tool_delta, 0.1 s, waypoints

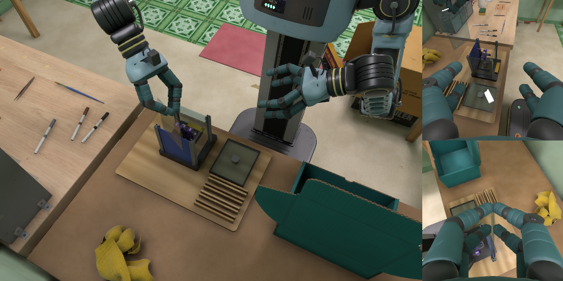R -108 559 447, 43 74 -51, -76 -1 -65, 0, tips 18 -6 130, 19 7 130, -19 7 130, -19 -9 131. L 122 584 507, -85 47 23, 27 0 96, 83, tips 19 50 131, 19 -50 131, -19 -50 131, -19 50 131. Base. Camera 870, -3 84 54, 100 3 0

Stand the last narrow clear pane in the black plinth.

R479497482491500512501t500502499i500497499m500497498r500503498 L500500499500500500501t500500500i500499500m500499500r500501500 B501500500
